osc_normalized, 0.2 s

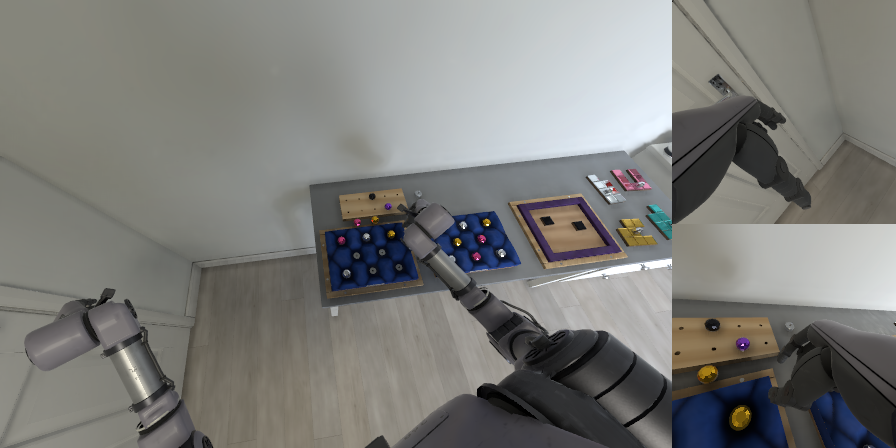R 410 -447 84, 16 16 -97, 44 -90 -8, 22, tips 15 20 124, 23 72 126, 5 43 74, -11 40 66, -27 38 60. L 574 428 168, 15 -3 -99, -71 -70 -9, 96, tips 15 12 123, 26 -105 124, 5 -106 125, -16 -106 122, -40 -102 103. Base. Camera 214 -33 802, 39 -24 -89, -52 -85 0

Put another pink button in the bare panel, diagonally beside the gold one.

[0.013, -0.212, -0.005, -0.058, 0.078, -0.204, 0.53, 0.000, 0.000, 0.000, 0.000, 0.000, 0.000, 0.000, 0.000, 0.000, 0.000, 0.000, 0.000, 0.000, 0.000, 0.000, 0.000, 0.000, 0.000, 0.000, 0.000, 0.000, -1.00, 0.000, 0.000, 0.000, 0.000, 0.000, 0.000, 0.000, 0.000, 0.000, 0.000, 0.000, 0.000, 0.000, 0.000, 0.000, 0.000, 0.000, 0.000]
